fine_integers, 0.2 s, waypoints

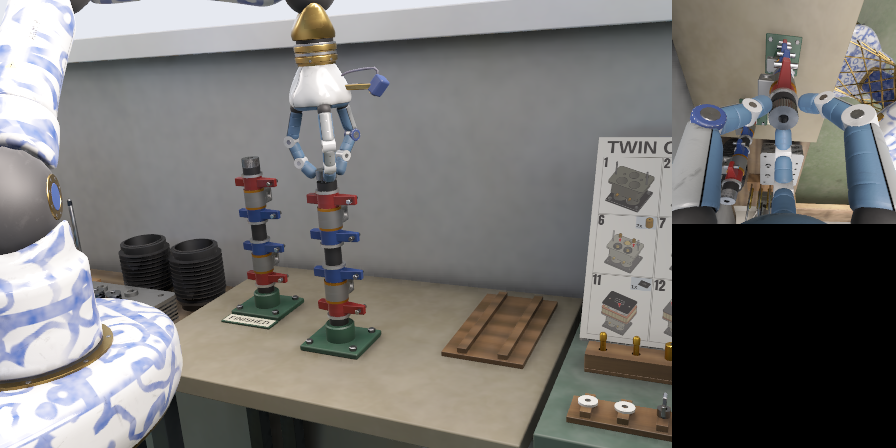R 508 -5 1061, -1 -1 -100, -99 13 1, 31, tips 0 -22 146, 21 12 147, -21 11 146. Base. Camera -172 -727 1268, 66 69 -28, 70 -71 -9
50791,-501,106114,20686,-23461,64,3079,0,-2179,14646,2129,1194,14660,-2116,1128,14635,0,0,0

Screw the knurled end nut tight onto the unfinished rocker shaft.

50811,-451,106170,25887,-17636,-17,3823,0,-2684,14626,2322,1292,14655,-2403,1376,14611,10,12,2
